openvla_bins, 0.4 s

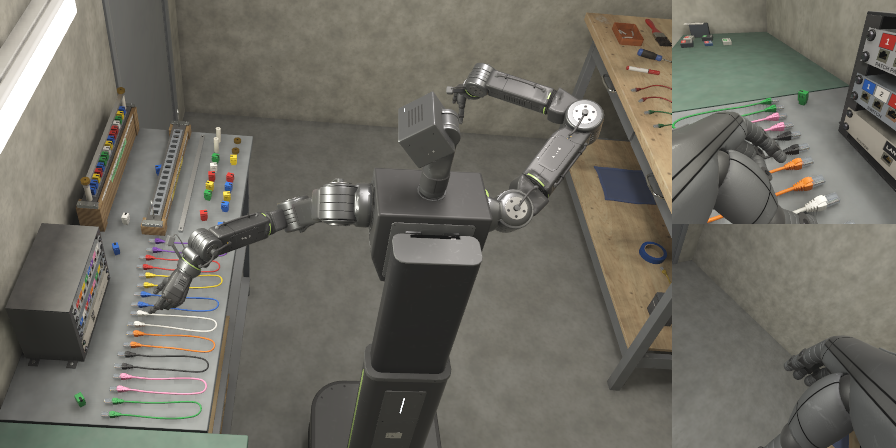R 364 -337 2106, -8 70 71, -2 -71 70, 81, tips 13 -10 103, 18 89 104, 3 90 105, -11 90 102, -24 88 86. L -475 201 1848, -71 48 51, 2 -71 70, 35, tips 12 -7 104, 13 -72 105, 5 -36 62, -8 -34 55, -18 -33 50. Base. Camera 1588, 8 -70 -71

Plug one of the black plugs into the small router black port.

128 128 128 128 128 128 255 128 128 128 128 128 128 128 128 128 128 128 128 128 128 128 119 146 148 130 128 126 116 128 128 128 128 128 128 128 128 128 128 128 128 128 128 128 128 128 128
